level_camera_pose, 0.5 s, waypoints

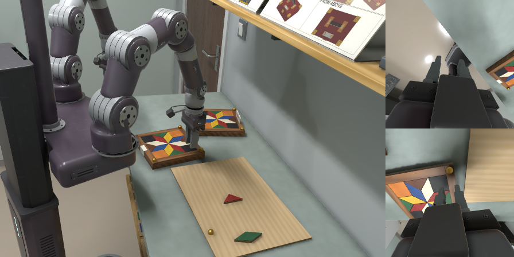R 38 682 1138, 0 100 1, 47 1 -88, 25. L -318 597 1453, 1 100 0, 82 -1 -57, 42. Base. Camera 756, 3 48 88, 100 -6 0
R510670535500600501547501412025 L420649613501600500582499443042 B500500500

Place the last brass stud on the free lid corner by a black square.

R523671488500600500540500408025 L420649613501600501582500443042
